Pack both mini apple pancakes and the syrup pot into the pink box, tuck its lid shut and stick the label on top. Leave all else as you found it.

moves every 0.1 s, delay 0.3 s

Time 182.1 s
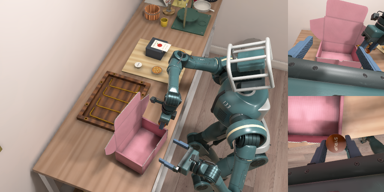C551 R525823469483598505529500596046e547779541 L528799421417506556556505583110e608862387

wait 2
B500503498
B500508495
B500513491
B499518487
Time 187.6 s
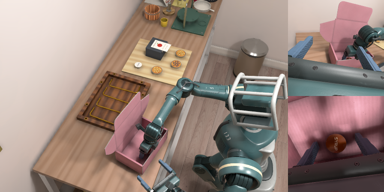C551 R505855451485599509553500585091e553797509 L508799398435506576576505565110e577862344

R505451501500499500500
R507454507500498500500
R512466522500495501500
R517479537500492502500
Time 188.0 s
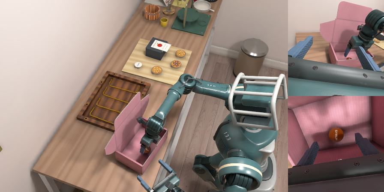C551 R506837450485598509553501585091e555789509 L508799398435506576576505565110e577862344

R519491546500490502500
R519498548501489502500
R519501548501489503500
R519501549500489503500
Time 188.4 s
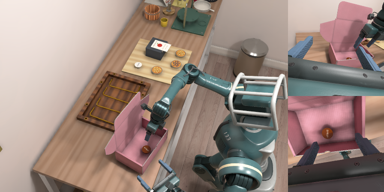C551 R512824462481598507545502589091e559781519 L508799398435506576576505565110e577862344

R519501550500489502500
R517501549500490502500
R514502549500490502500
R512501550501489502500
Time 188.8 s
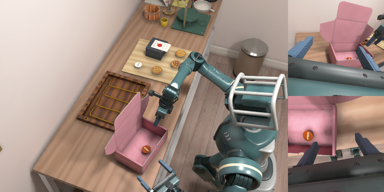C551 R520824483476597504529503596091e568783543 L508799398435506576576505565110e577862344

R510500552501489503500
R507500552500489503500
R504501552500489502500e540512525
R502500551501489502500e536510519
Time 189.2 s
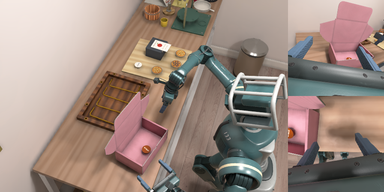C551 R526824505472596500513504599091e584788562 L508799398435506576576505565110e577862344

R499500552501489503500e535510516
R497500552500489503500
R495500551500489503500
R494500551500489503500
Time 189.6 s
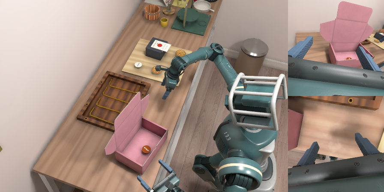C551 R528824528468595495496503600091e601794573 L508799398435506576576505565110e577862344

R493500551501489503500
R493500552501489503500
R494500552500489503500
R494500552500490503500
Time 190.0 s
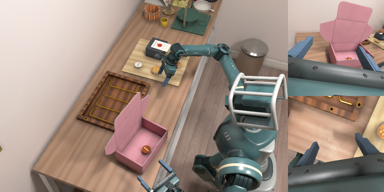C551 R526824551465593490479503598091e612798577 L508799398435506576576505565110e577862344

R494502551501490503500
R493505548501489503500
R495516539501491503500
R496527528501494502500
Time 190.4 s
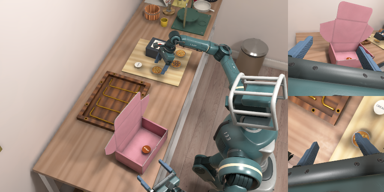C551 R523824574463592484464502593091e614800578 L508799398435506576576505565110e577862344

R498529515e500505501
R499525504
R500515500
hold
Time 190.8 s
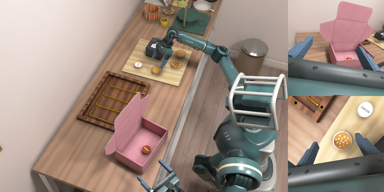C551 R521833589463591480453500589091e611802577 L508799398435506576576505565110e577862344

hold
hold
hold
R499511504
R499521507
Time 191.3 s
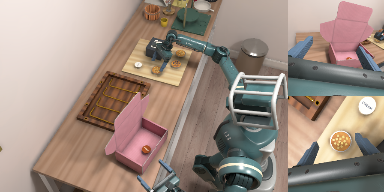C551 R521838590463591481454500589091e612804578 L508799398435506576576505565110e577862345

R499526506
R500525503
R500522501
R500519501
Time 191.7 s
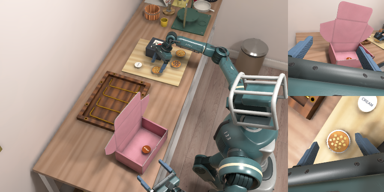C551 R521844592463591481454500589091e612805578 L508799398435506576576505565110e577862345

R500511500
R500503500
hold
hold
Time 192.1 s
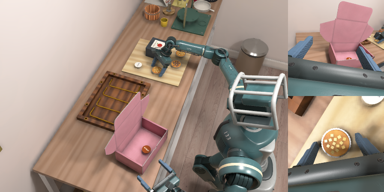C551 R521853592463591481453500589091e612808578 L508799398435506576576505565110e577862345

R500500500500500500468
hold
hold
hold
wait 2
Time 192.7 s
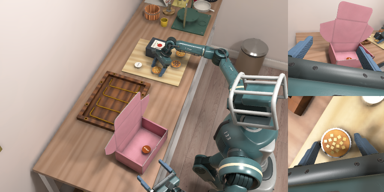C551 R521853592463591481454499589083e612808578 L508799398435506576576505565110e577862345

hold
hold
R500498500
R500492500
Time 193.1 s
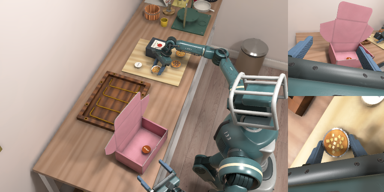C551 R521853592462591481454500589061e613808578 L508799398435506576576505565110e577862345

R499480500
R500466500
R500458498
R500454496500499500500
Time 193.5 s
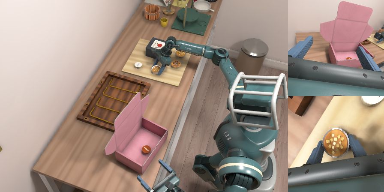C551 R521852592463591481454500589060e612808578 L508799398435506576576505565110e577862345

R502457487
R504464473500498500500
R507475461500496500500
R508488454500495499500e510495502
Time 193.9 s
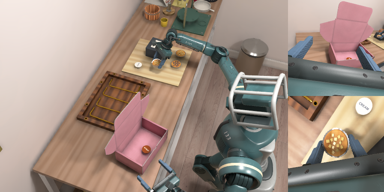C551 R521835591463591481453500588060e610803577 L508799398435506576576505565110e577862345

R508495449499495500500
R508499448499496500500
R508500448500496500500
R508499448500495500500
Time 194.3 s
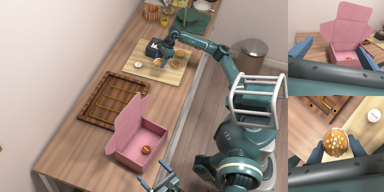C551 R523823576464591479449499586060e613800578 L508799398435506576576505565110e577862345

R508499448499495500500
R506499449499495499500
R504499449500495499500e486494496
R501499448500495500500e484491495
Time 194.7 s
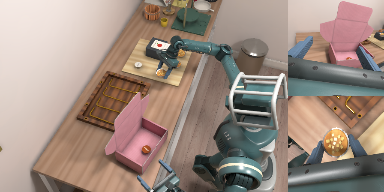C551 R527822553465591477443499582060e615800578 L508799398435506576576505565110e577862345

R499498450499495500500e478494493
R495498451499495500500e474493491
R492500452500495500500e470493488
R490499451500495500500
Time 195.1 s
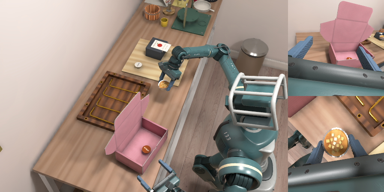C551 R529822530467591474437499578060e610798577 L508800398435506576576505565110e577862344

R487499453499495500500
R484499455499495500500
R482499456500495500500
R481499456500495500500
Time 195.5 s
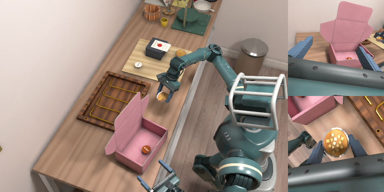C551 R526822508469591472432500573060e597795571 L508799398435506576576505565110e577862344

R480499457500496500500
R479499458500496501500
R479498458500495501500e473493468
R479498457499495500500e474494465
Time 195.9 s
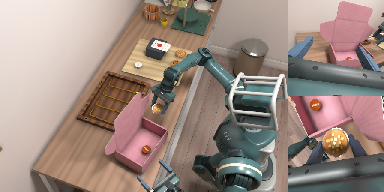C551 R518821489472591469426500568060e581792561 L508799398435506576576505565110e577862344

R479498457499495500500e476495463
R479500457500496500500
R479499458500496501500
R479499458500495501500
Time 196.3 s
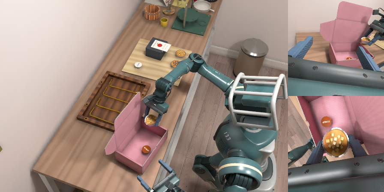C551 R509820470474591467422500562060e568790546 L508799398435506576576505565110e577862344

R479502461500496501500
R479507466499496500500
R482513478499497500500
R486518493
